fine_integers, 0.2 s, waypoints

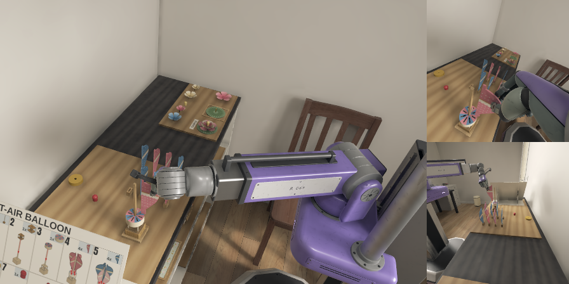R 580 193 248, 35 1 -94, 10 -99 3, 0, tips 15 41 121, 23 55 121, 6 54 123, -8 28 65, -16 31 56. Base. Camera 278 830 1026, 17 -76 -63, -94 -32 13
57987,19289,24827,30779,1660,5514,0,1532,4074,12136,2327,5473,12086,646,5399,12262,-807,2824,6510,-1638,3085,5637,0,0,0

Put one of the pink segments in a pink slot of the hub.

58872,19972,23942,30861,1079,5362,39,1628,5230,11630,2229,4986,11918,544,4764,11993,-835,2839,6416,-1577,3091,5719,-1,23,2
